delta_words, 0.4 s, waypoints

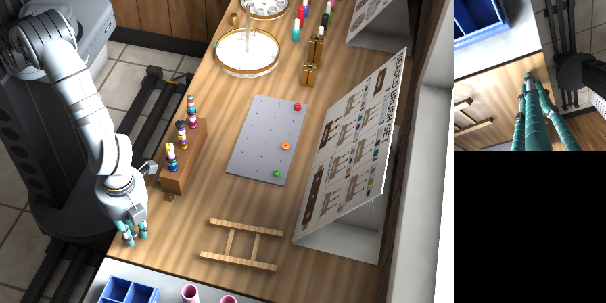R -235 1108 643, 0 100 0, -99 0 -12, 24. Base. Camera 1122, -2 78 62, 100 2 0

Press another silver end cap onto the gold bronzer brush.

R right 0 tipaway 0 close 24 B500499500
